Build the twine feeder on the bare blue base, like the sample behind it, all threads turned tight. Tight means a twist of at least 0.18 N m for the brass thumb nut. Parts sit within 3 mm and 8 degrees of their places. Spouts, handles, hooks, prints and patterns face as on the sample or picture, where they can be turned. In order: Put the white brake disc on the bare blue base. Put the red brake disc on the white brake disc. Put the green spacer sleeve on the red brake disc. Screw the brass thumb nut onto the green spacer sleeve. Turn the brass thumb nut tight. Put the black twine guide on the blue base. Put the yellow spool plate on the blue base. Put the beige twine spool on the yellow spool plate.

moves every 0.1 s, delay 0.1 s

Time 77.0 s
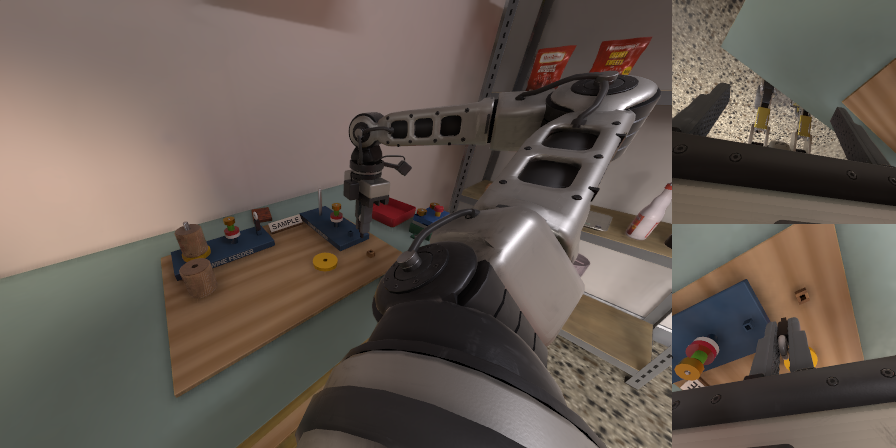C530 R516569367500600499545499411011e576507324 L405519248500600500542500591110e432478183 E435530

R487497524501488500500
R494511511501492500500
R499511503
hold
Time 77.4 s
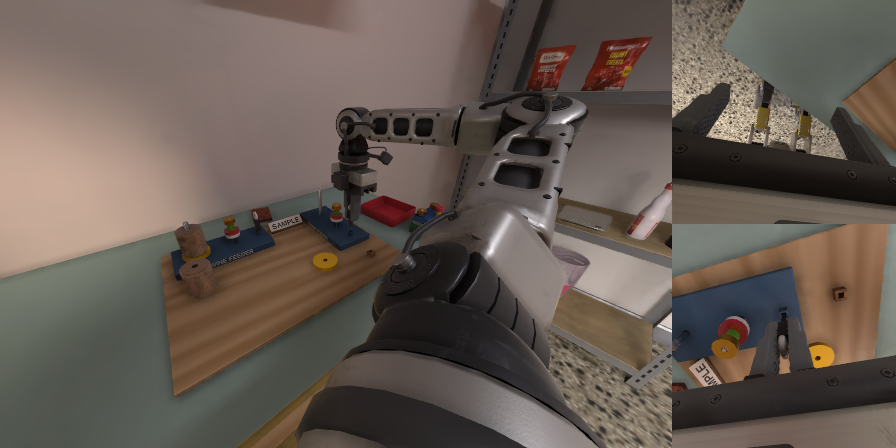C530 R511569375501600499559499419011e569512333 L405519248500600500542500591110e432478183 E435530

hold
hold
R500501500
R500503500
R500504499
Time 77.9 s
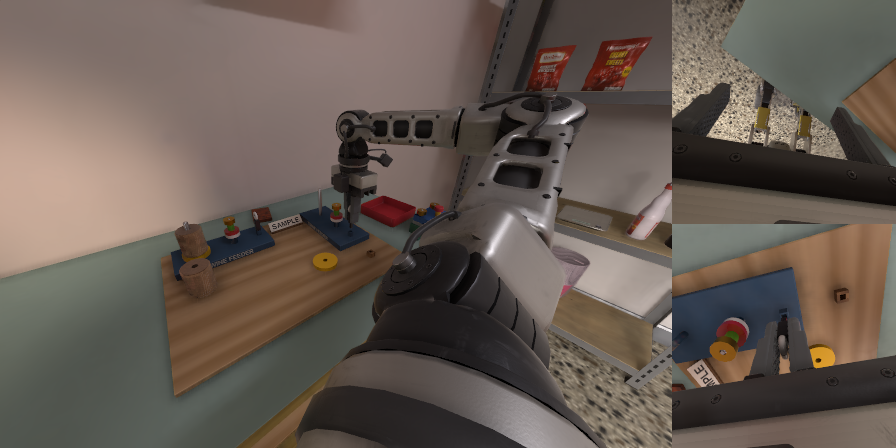C530 R511569376501600500559499419011e569512333 L405519248500600500542500591110e432478183 E435530

R500505499
R500505500
R500505500
R500505499
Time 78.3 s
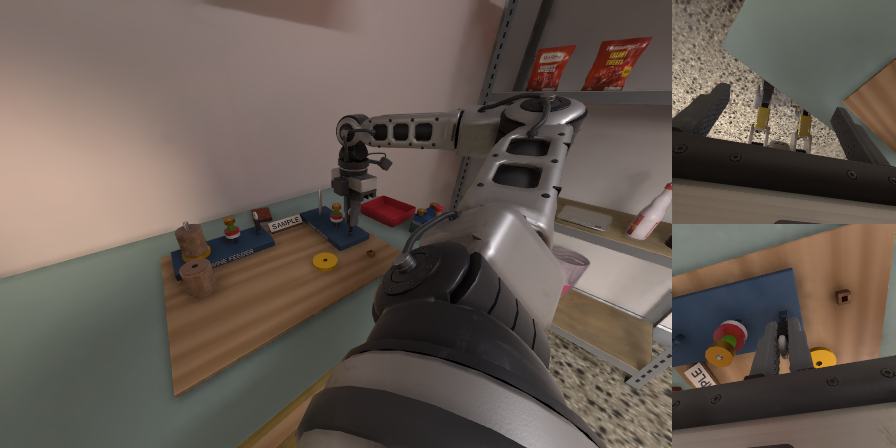C530 R511572375501600500559499419011e569513333 L405519248500600500542500591110e432478183 E435530

R500504500
R500504500
hold
hold
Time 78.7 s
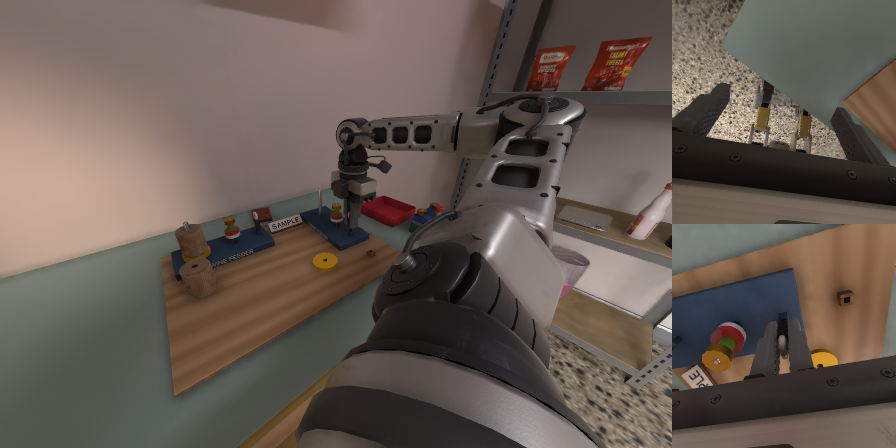C530 R511573375500600500559500419011e569513333 L405519248500600500542500591110e432478183 E435530

hold
R501502500
R501504500
R500505500
R500506500
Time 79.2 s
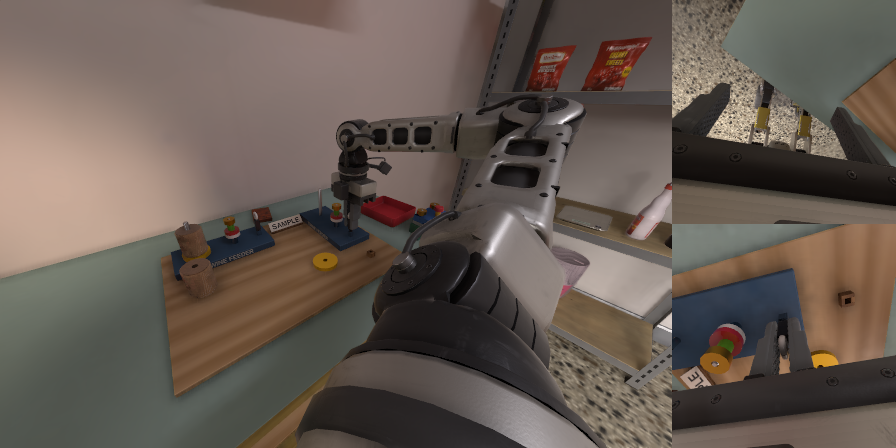C530 R511574375500600500559500419011e569513333 L405519248500600500542500591110e432478183 E435530

R500507500
R501507500
R501508500
R501510500
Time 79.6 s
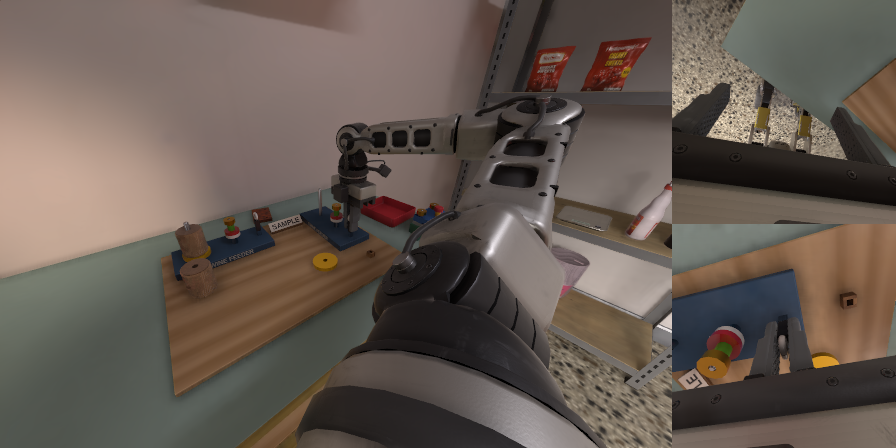C530 R511575376500600500559500419011e569513334 L405519248500600500542500591110e432478183 E435530

R501512500
R501515500
R500501501
hold
R500501500500500500500
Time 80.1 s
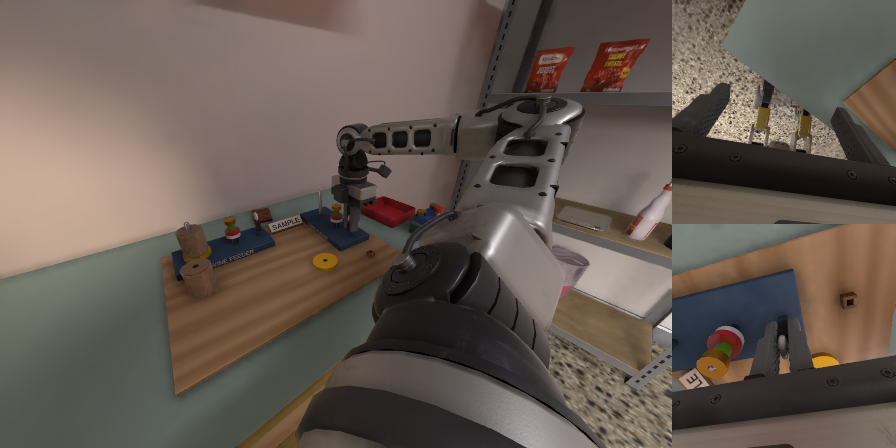C530 R511575376500600500559500419011e569513334 L405519248500600500542500591110e432478183 E435530

hold
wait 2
R500500500
hold
hold
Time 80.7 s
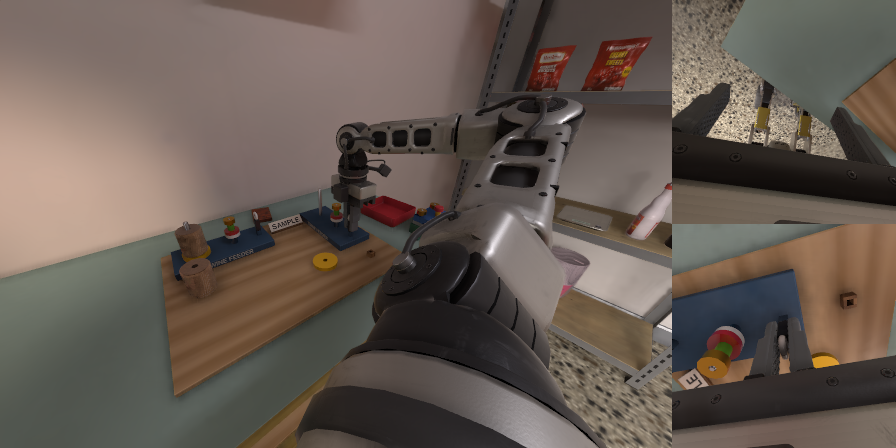C530 R511575375500600500559500419011e569513333 L405519248500600500542500591110e432478183 E435530

hold
R500500500500500500510
hold
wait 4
R500490500
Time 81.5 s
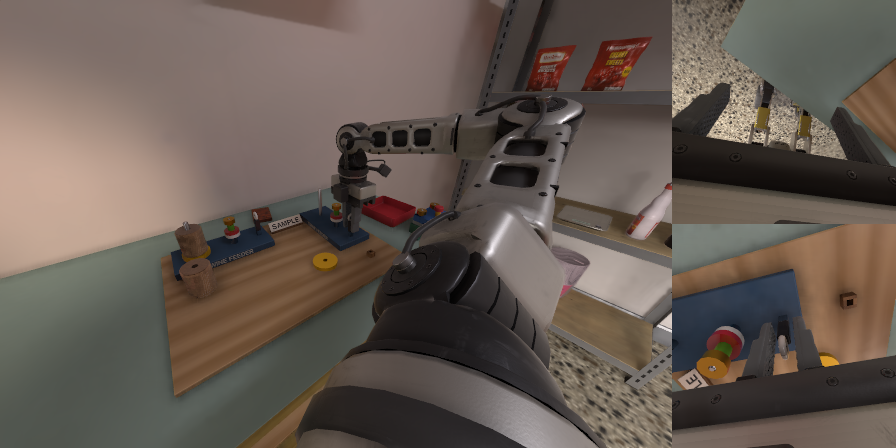C530 R511575375500600500559500419021e569513333 L405519248500600500542500591110e432478183 E435530

R500479499
R499467498
R497463495499500500540
R489480483499500500540
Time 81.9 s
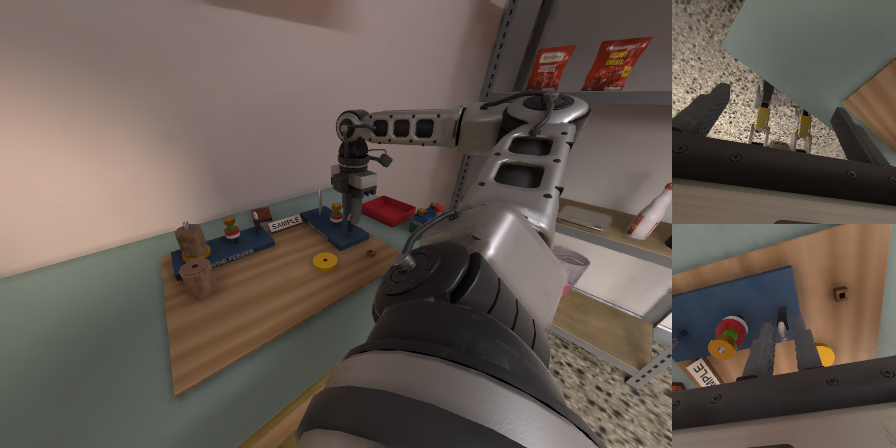C530 R511567375500600500559500419021e569512333 L405519248500600500542500591110e432478183 E435530

R480503472500500500540
R476520466500500500513
R477527466
R479529469
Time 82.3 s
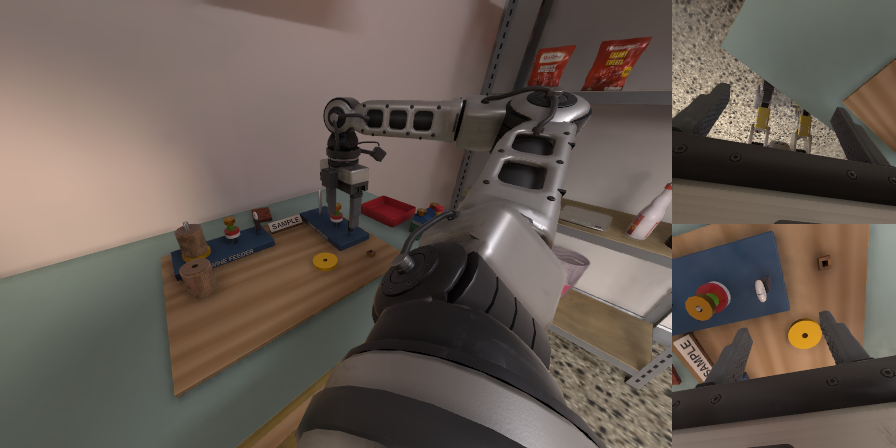C530 R503567363500600500559500419074e568511334 L405519248500600500542500591110e432478183 E435530

R481527473
R488523482
R494518490
R498510497
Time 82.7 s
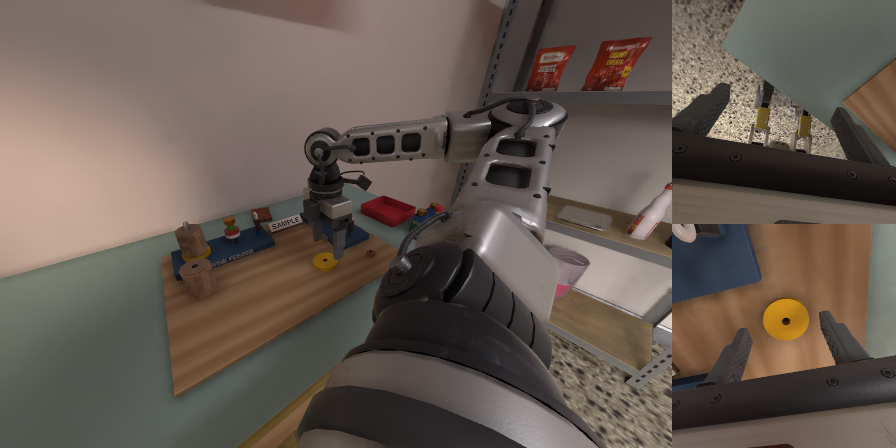C530 R496576353500600500559499419074e566513336 L405519248500600500542500591110e432478183 E435530

hold
R500500500
hold
R500501500
R499506500500499500500
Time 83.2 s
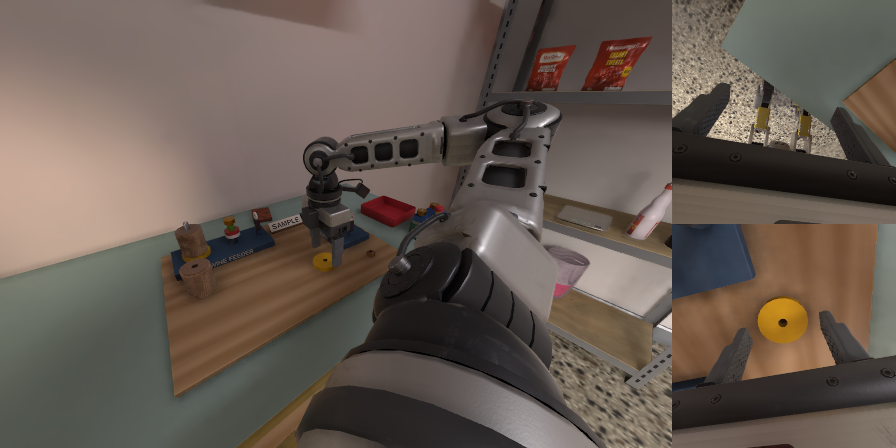C530 R496579353500600499559499419074e565514337 L405519248500600500542500591110e432478183 E435530

R499511500
R499513500
R500510500
R500506500
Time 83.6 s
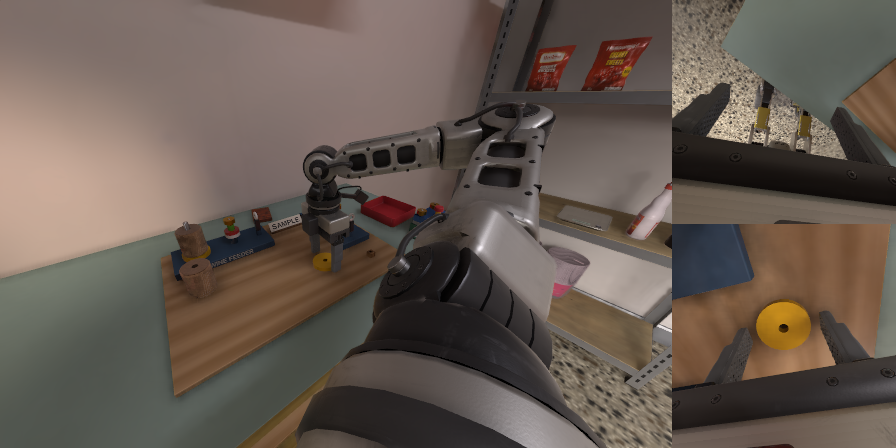C530 R495584353500600499559499420074e564515338 L405519248500600500542500591110e432478183 E435530

hold
hold
R500499500500500500471
hold
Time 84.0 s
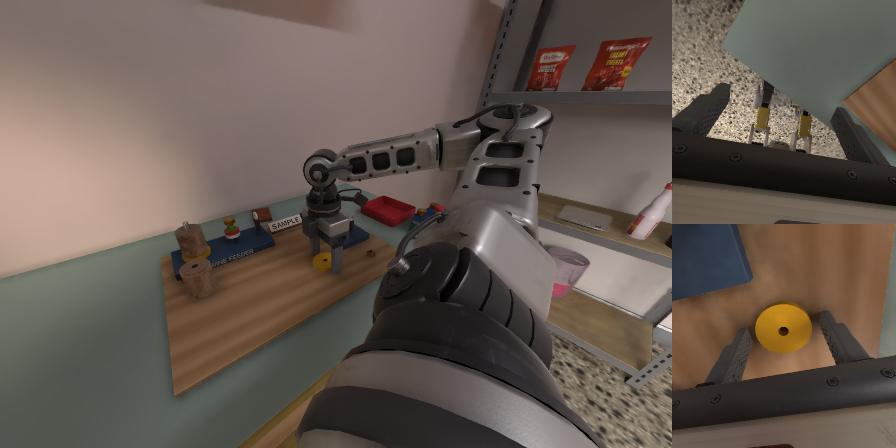C530 R495584353500600499559499420056e564515338 L405519248500600500542500591110e432478183 E435530

hold
hold
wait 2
R500490500
R500477501
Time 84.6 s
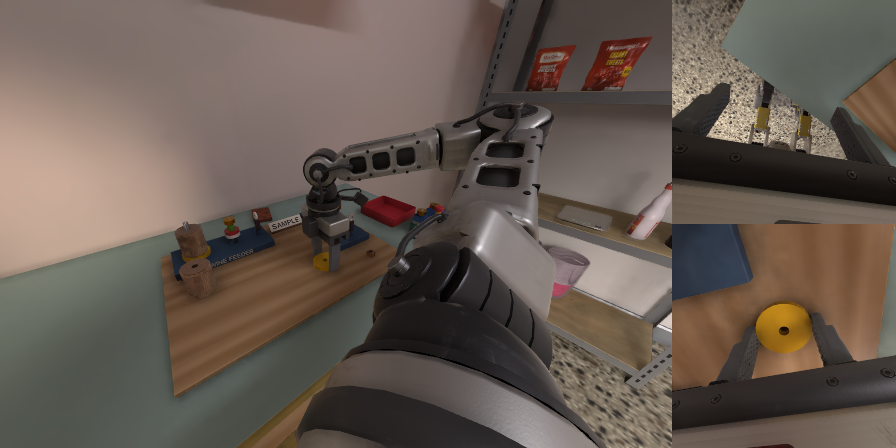C530 R495584352500600499559499420056e564515338 L405519248500600500542500591110e432478183 E435530

R500465505
R499460512
R497465526
R495474538
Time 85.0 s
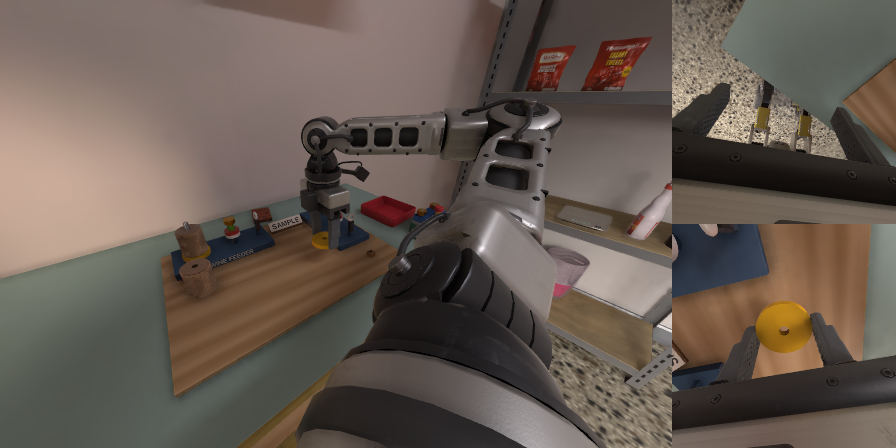C530 R495569356500600499560500420056e565514337 L405519248500600500542500591110e432478183 E435530

R494482545
R495486545501500500500e479516517
R496489541e479510514
R497490536e481498509
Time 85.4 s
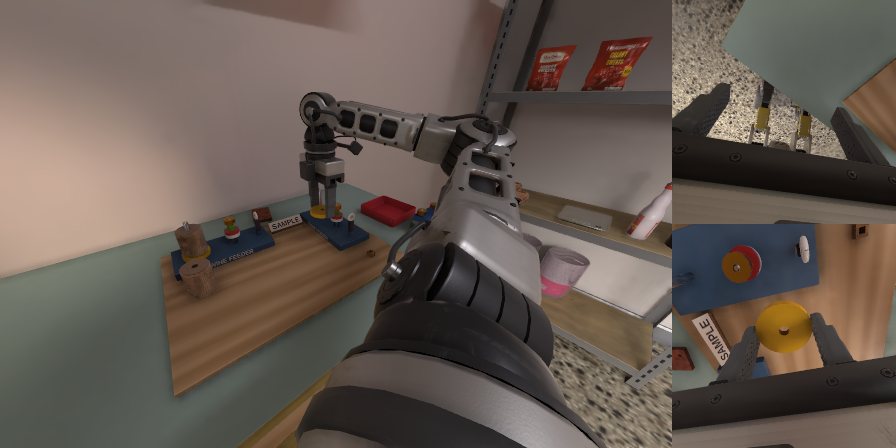C530 R492560377500600499560499420056e555521345 L405519248500600500542500591110e432478183 E435530

R497491534e481479503
R496488539e473461499
R494486545501500500500e462462500
R493487545
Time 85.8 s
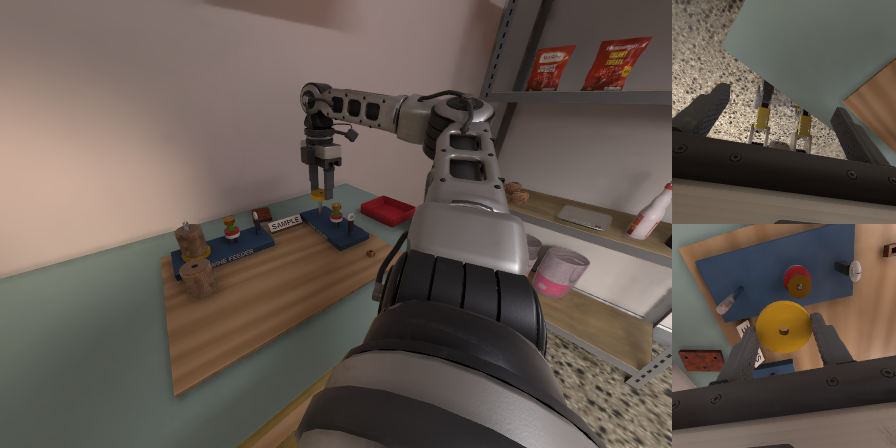C530 R491555393500600499560499420056e544509346 L405518248500600500542500591110e432478183 E435530

R494491539
R497501526
R499512512
R500512504
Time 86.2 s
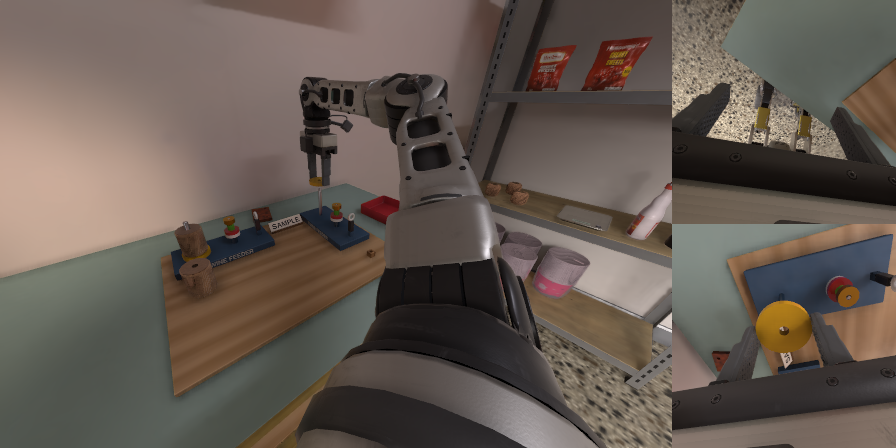C530 R489555405500600500560500420056e532507347 L405518248500600500542500591110e432478183 E435530

hold
R500501499
hold
hold
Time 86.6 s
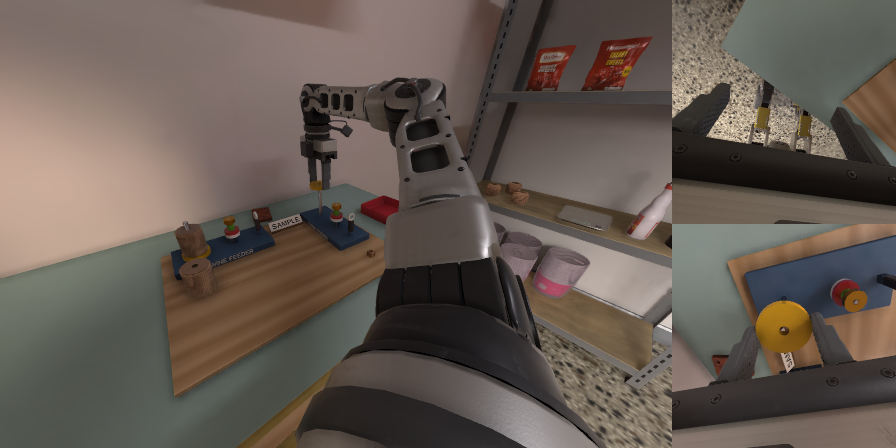C530 R489557405500600500560500420056e532507347 L405518248500600500542500591110e432478183 E435530

hold
R500501501
R501503501
R500504500
R500504500
R500504500
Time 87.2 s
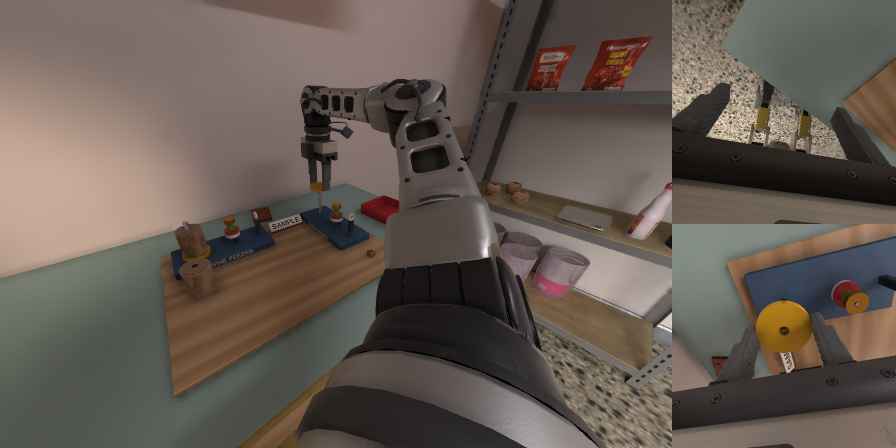C530 R489558405500600500560500420056e532508347 L405518248500600500542500591110e432478183 E435530

R501504500
R500503500
R500501500
hold
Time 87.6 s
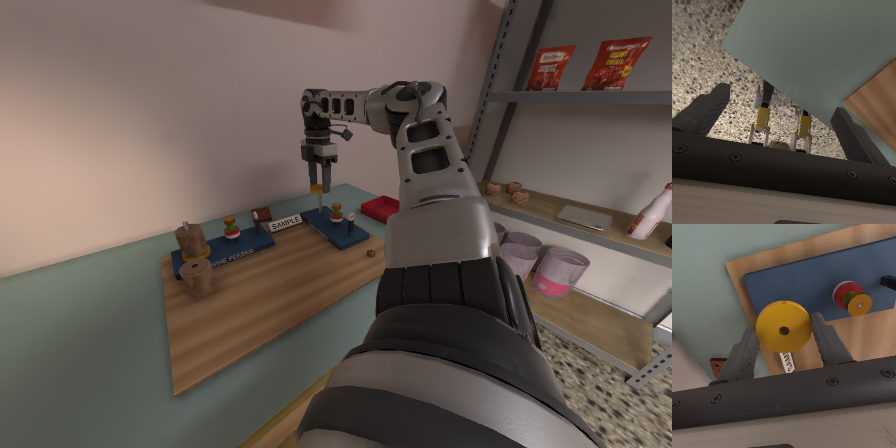C530 R489560405500600500560500420056e533508348 L405518248500600500542500591110e432478183 E435530

hold
R500508500
R500517500
R500523500
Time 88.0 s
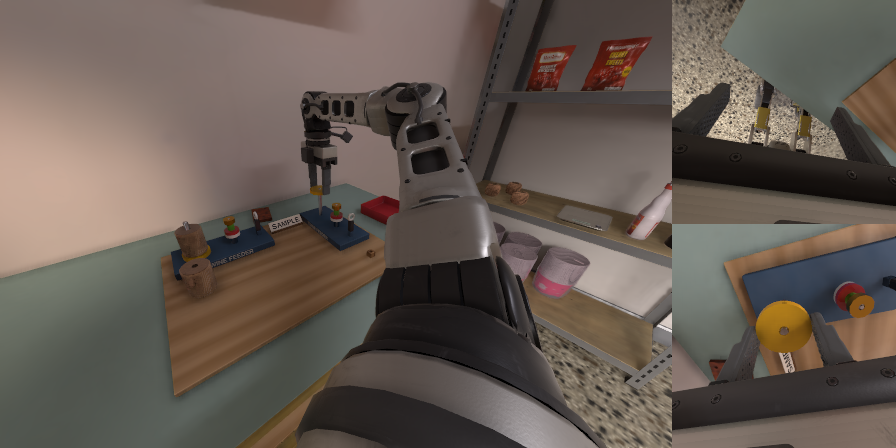C530 R489563405500600500560500420056e533509348 L405518248500600500542500591110e432478183 E435530

R500523500
R500523500
R500522500
R500521500
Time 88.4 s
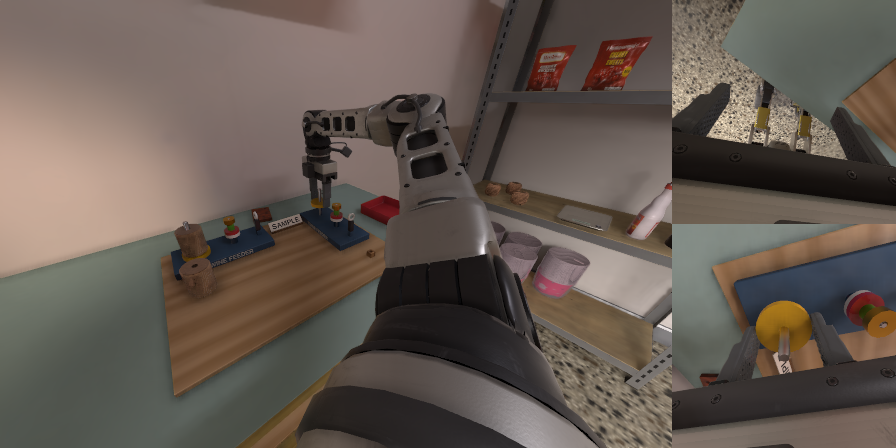C530 R489573405500600500560500420056e534513349 L405518248500600500542500591110e432478183 E435530

R500519500
R500515500
R500509500
R500504500
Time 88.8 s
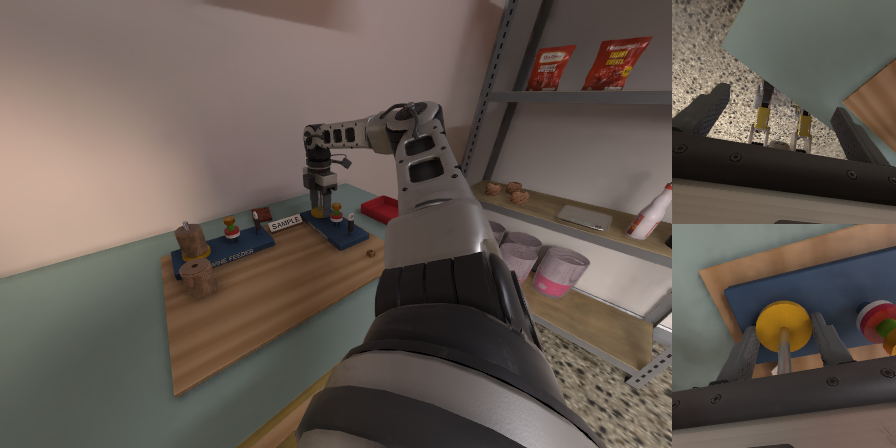C530 R489579405500600500560500420056e535515350 L405518248500600500542500591110e432478183 E435530

hold
hold
R500500500500500500511
hold
hold
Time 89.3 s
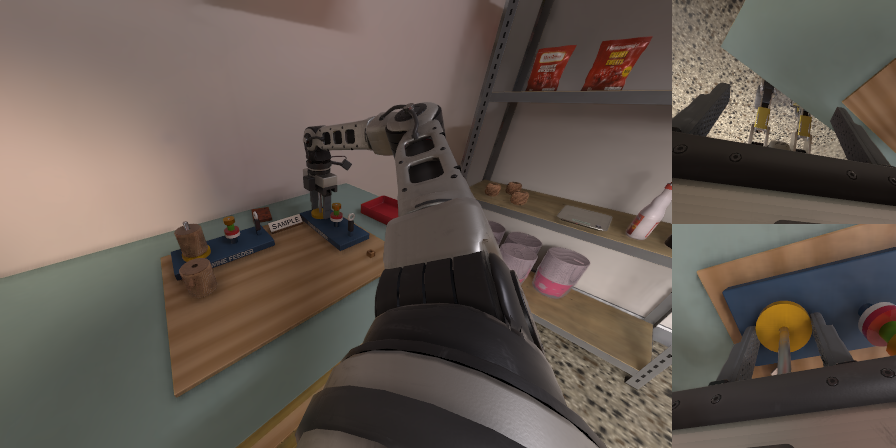C530 R489580405500600500560500420067e535515350 L405518248500600500542500591110e432478183 E435530

hold
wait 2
R500488500
R499476499
R495464494
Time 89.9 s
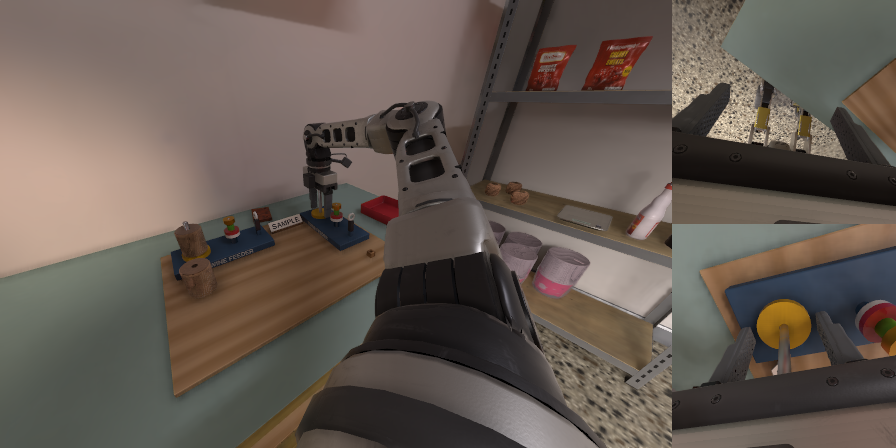C530 R489576405500600500560500420067e535515350 L405518248500600500542500591110e432478183 E435530

R490461486
R481471474
R472486463
R468495458
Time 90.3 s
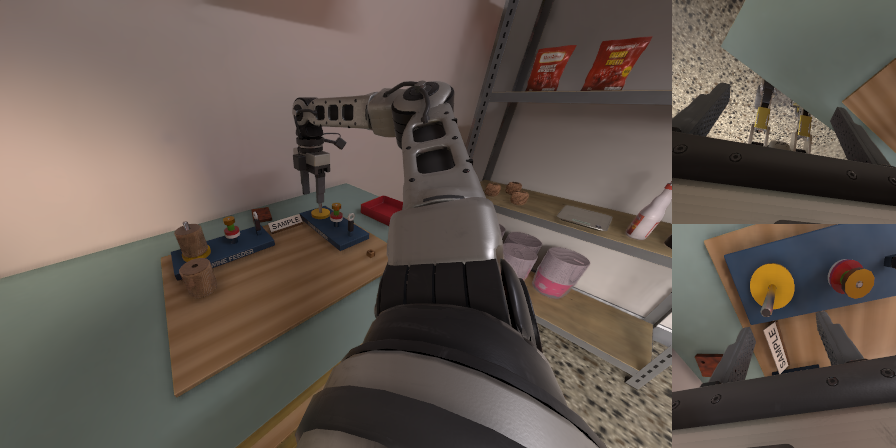C530 R481563394500600500560500420067e535507347 L405518248500600500542500591110e432478183 E435530

R467496456e497490496
R467497456e493490496
R468497457e488488496
R468497457
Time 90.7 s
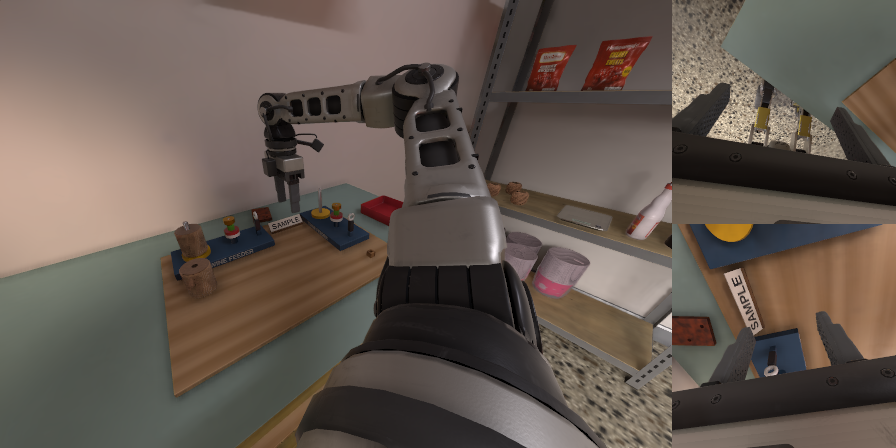C530 R467562376501600500559500420067e532502345 L405518248500600500542500591110e432478183 E435530

R467497457
R467497457
R467497457
R468497457
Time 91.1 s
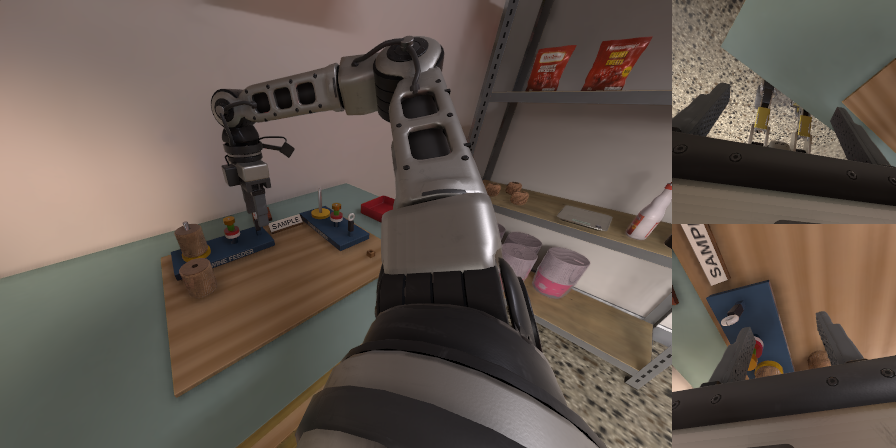C530 R455560359501600500559500420067e526497342 L405519248500600500542500591110e432478183 E435530

R468497457e474491492
R468498457e474500498
R469499459e473507501
R475503467e477509502
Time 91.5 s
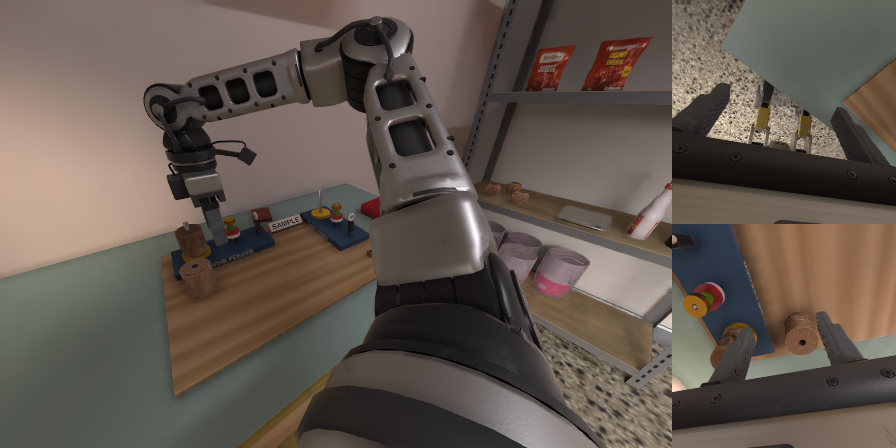C530 R440560339501600500560500420067e511494339 L405519248500600500542500591110e432478183 E435530

R482508476e482510503
R490515488e489512505
R497518496e495511506
R500512500
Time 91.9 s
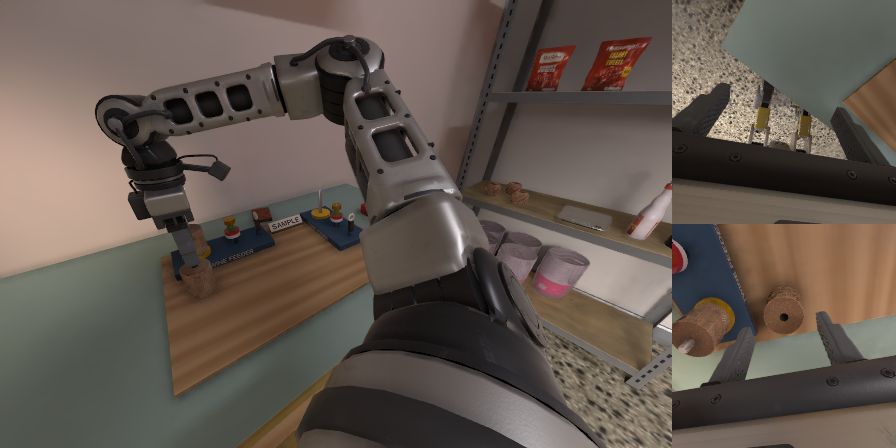C530 R435565332501600500560500420067e506498341 L405519248500600500542500591110e432478183 E435530

R500504500
hold
R500500501500501500500
hold
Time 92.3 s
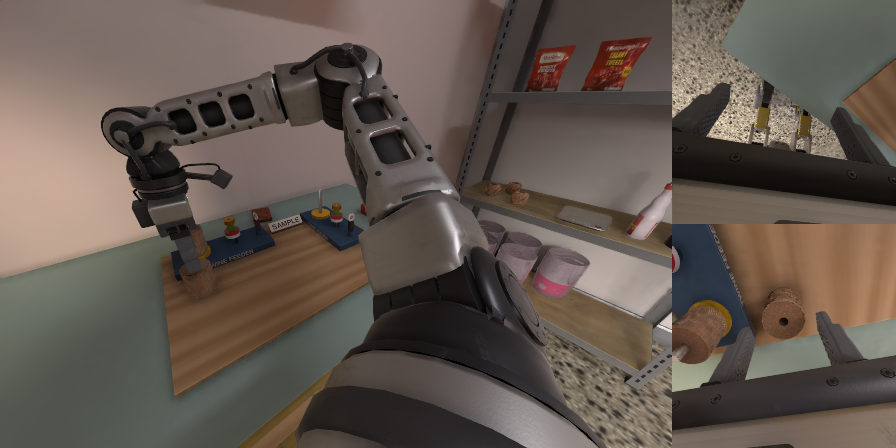C530 R435566332500600500559500419067e506499341 L405519248500600500542500591110e432478183 E435530

hold
R499509499
R499518499
R500523500
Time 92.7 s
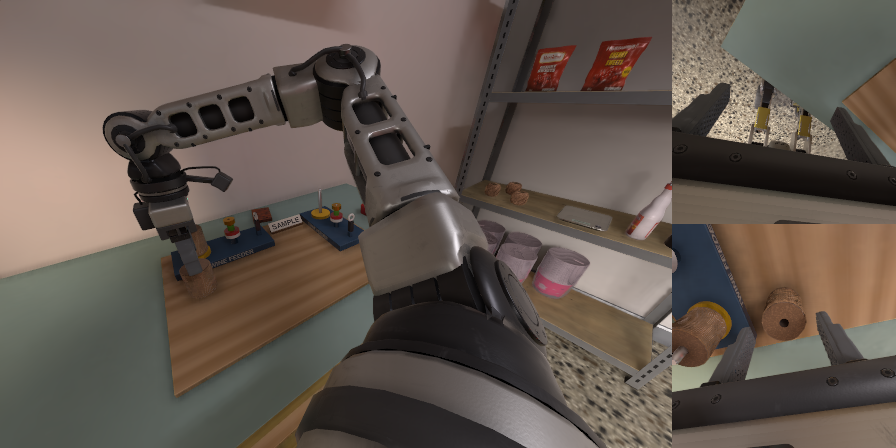C530 R435570332500600500559500419067e505499341 L405519248500600500542500591110e432478183 E435530

R500522500
R500518500
R500513500
R500507500
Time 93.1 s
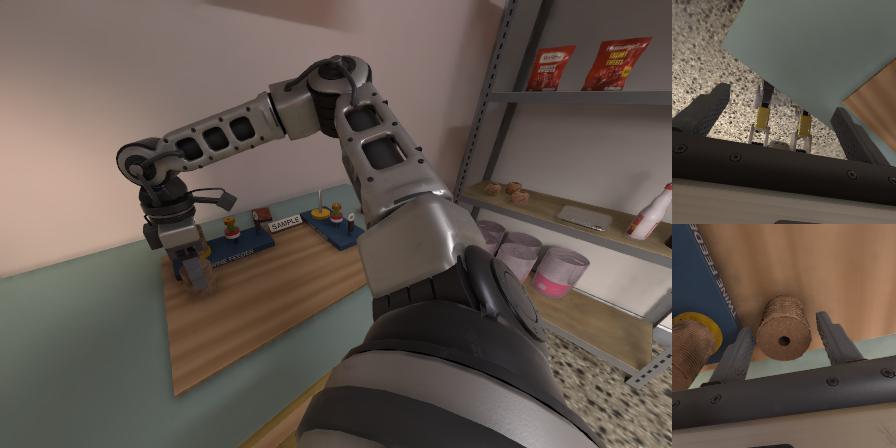C530 R435578332500600500559500419067e503502342 L405519248500600500542500591110e432478183 E435530

hold
hold
R500500500500500500472
hold
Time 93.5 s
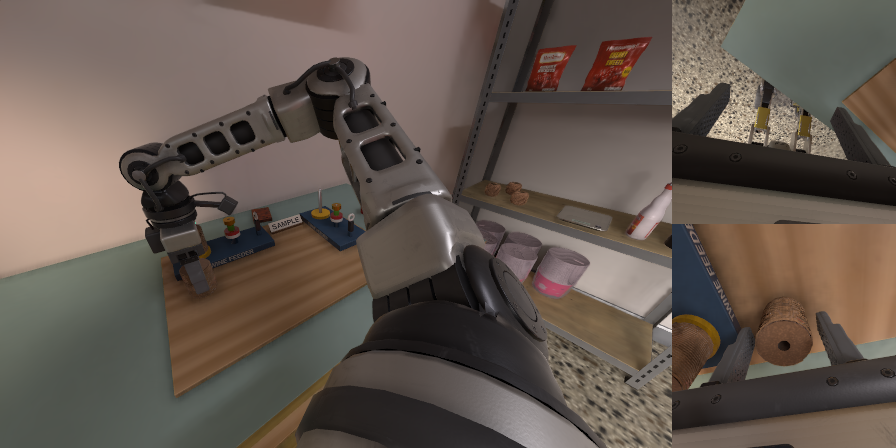C530 R435578332500600500559500419066e503502342 L405519248500600500542500591110e432478183 E435530

hold
hold
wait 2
R502489503
R506479508
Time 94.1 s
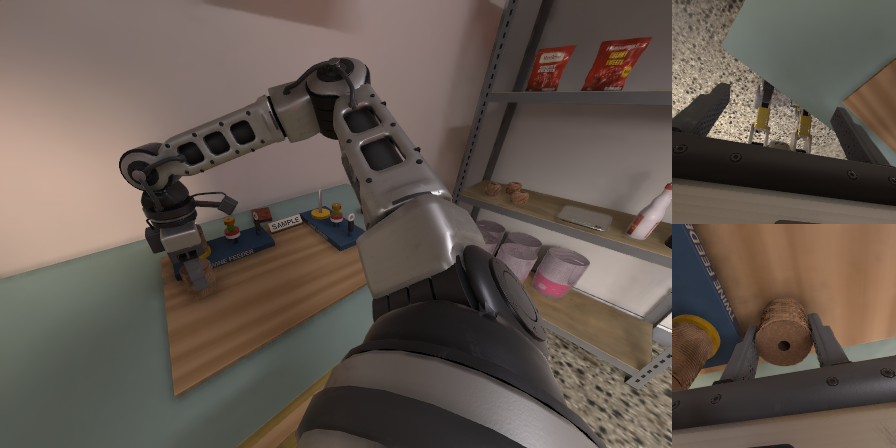C530 R435578332500600500559500419051e503502342 L405519248500600500542500591110e432478183 E435530

R516477520
R526482533e533507510
R531484541
R532484543
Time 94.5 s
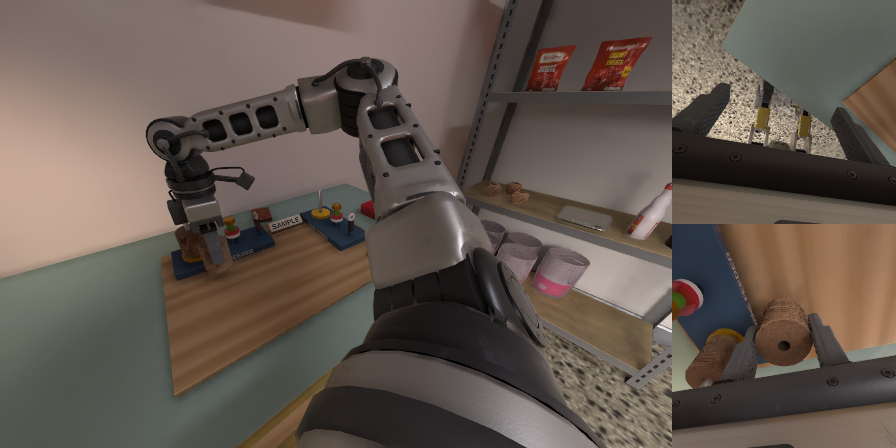C530 R445568345500600500559500419051e516503345 L405518248500600500542500591110e432478183 E435530

R532483543
R532484542
R532484543
R532484543
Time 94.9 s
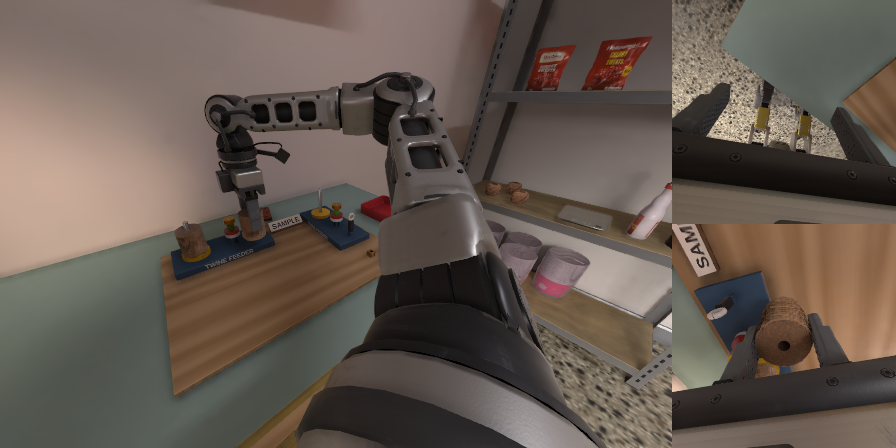C530 R456562361500600499559500419051e526506347 L405518248500600500542500591110e432478183 E435530

R532484543
R532484542e513511503
R532484542e509508502
R532485543
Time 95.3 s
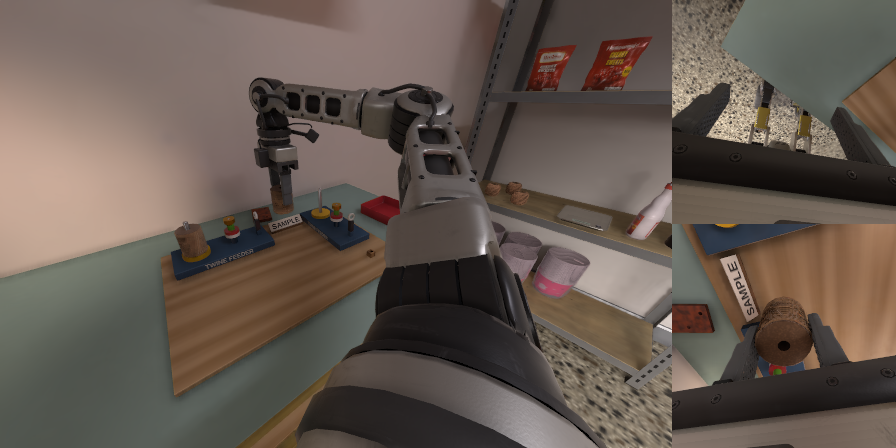C530 R470555379500600499559500419051e534510348 L405518248500600500542500591110e432478183 E435530

R531483543
R531483542
R529485539
R525490534
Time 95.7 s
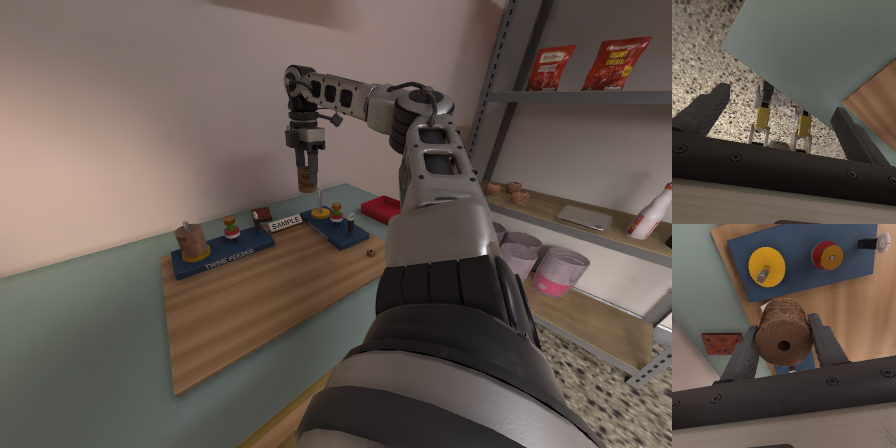C530 R483549397500600499559499419051e534510348 L405518248500600500542500591110e432478183 E435530

R515501522
R506512510
R501511503
hold
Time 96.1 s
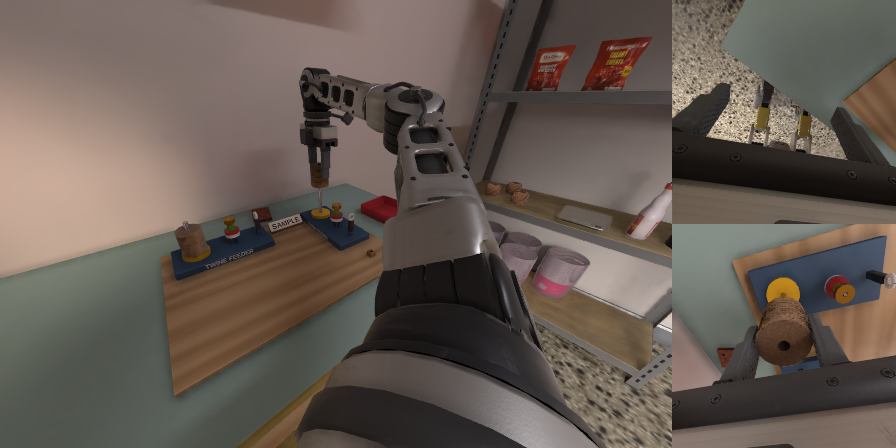C530 R489550405500600500559500419051e532510349 L405518248500600500542500591110e432478183 E435530

R499500500
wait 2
R499501500
R499503499
R500504499
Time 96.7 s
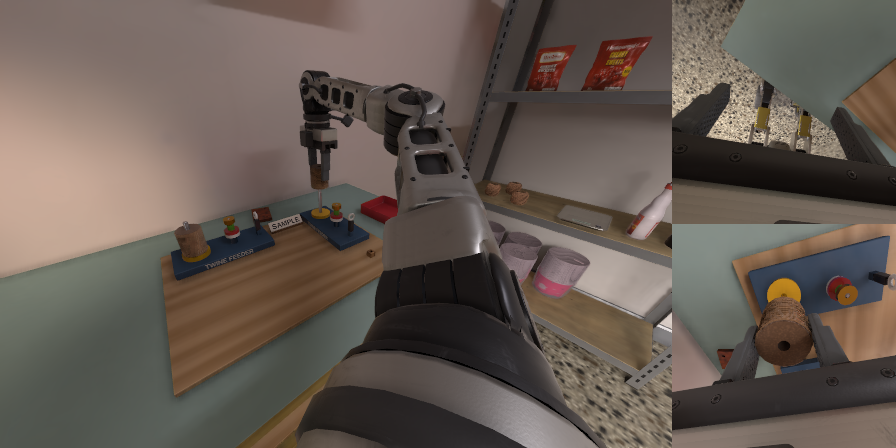C530 R489551405500600500559500419051e532511349 L405518248500600500542500591110e432478183 E435530

R500504500
R500504500
R500504500
R500502500
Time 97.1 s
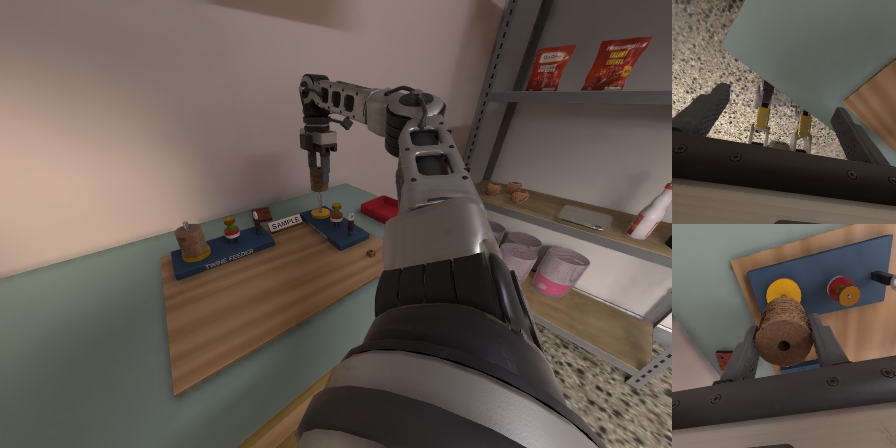C530 R489553405500600500559500419051e533512349 L405518248500600500542500591110e432478183 E435530

hold
hold
R500510500
R500520500
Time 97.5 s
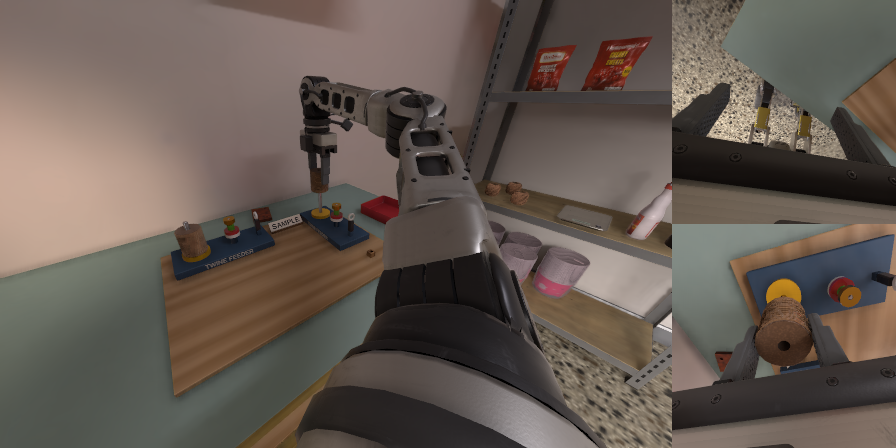C530 R489553405500600500559500419051e533512349 L405518248500600500542500591110e432478183 E435530

R500525500
R500525500
R500525500
R500524500
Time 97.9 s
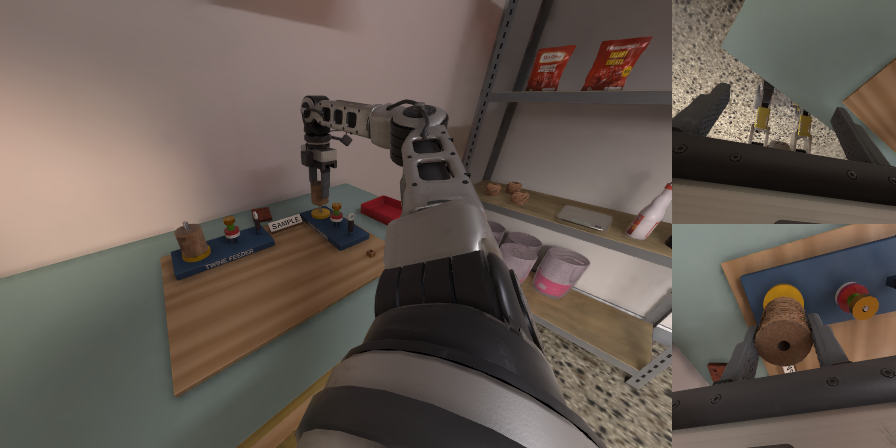C530 R489564405500600500559500419051e535515350 L405518248500600500542500591110e432478183 E435530

R500518500
R500511500e503507501
R500505500e502506501
hold
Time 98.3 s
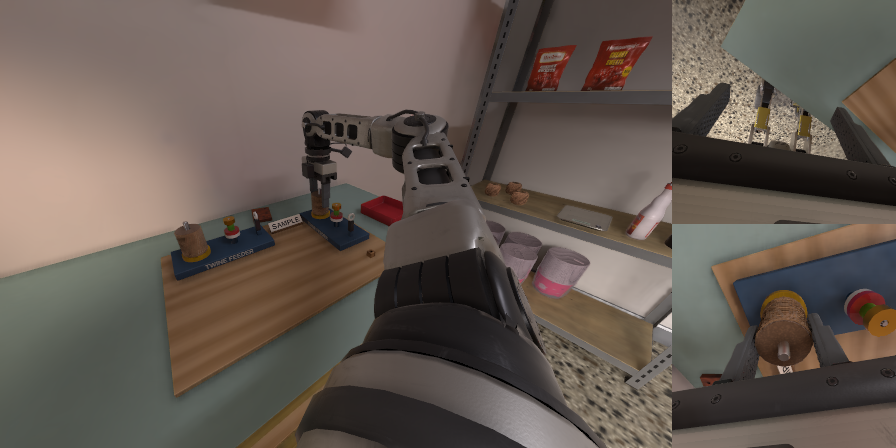C530 R489571405500600500559500419051e536519351 L405518248500600500542500591110e432478183 E435530

hold
R500500500500500500510
hold
hold
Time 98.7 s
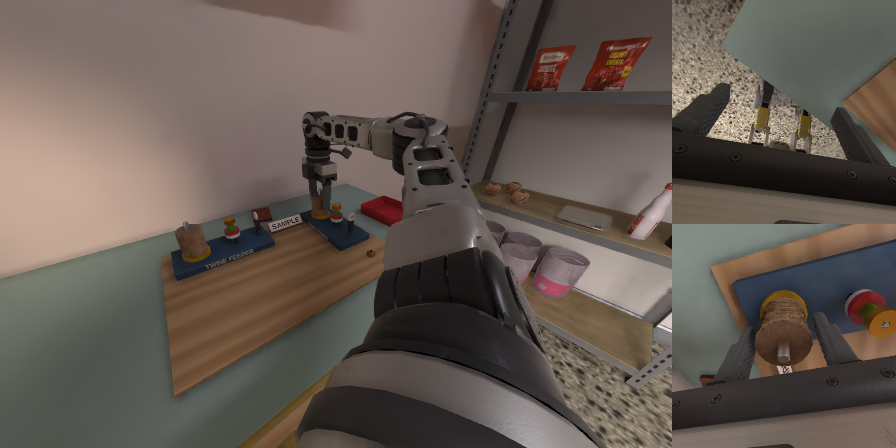C530 R489571405500600500559500419061e537520351 L405519248500600500542500591110e432478183 E435530

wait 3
R500488500
R500475500
R500461500
R500454497500500500540
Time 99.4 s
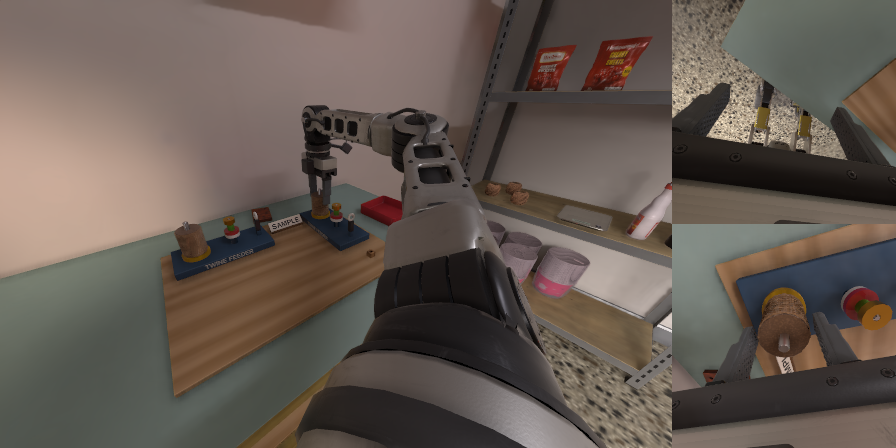C530 R489564405500600500559500419061e535516350 L405519248500600500542500591110e432478183 E435530

R498453486500500500540
R495458474500500500540
R494467464500500500513
R493475460
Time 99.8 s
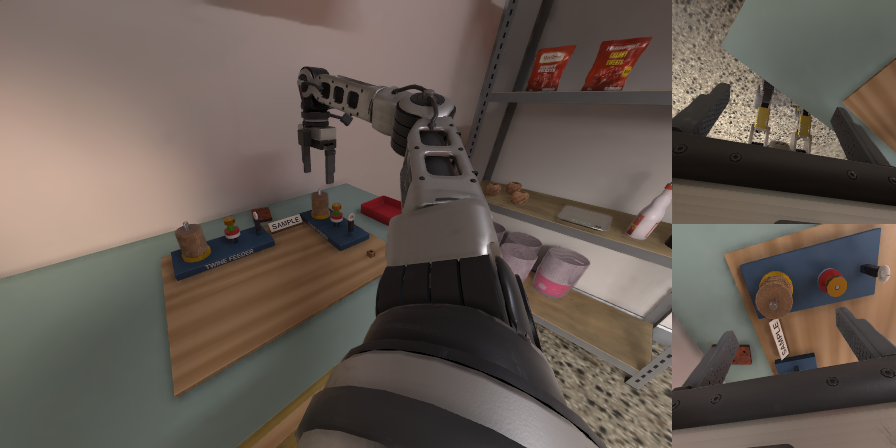C530 R487545397500600500559500419110e538510347 L405519248500600500542500591110e432478183 E435530

R495484466e514492493
R496489475e508489493
R498495486e504493496
hold
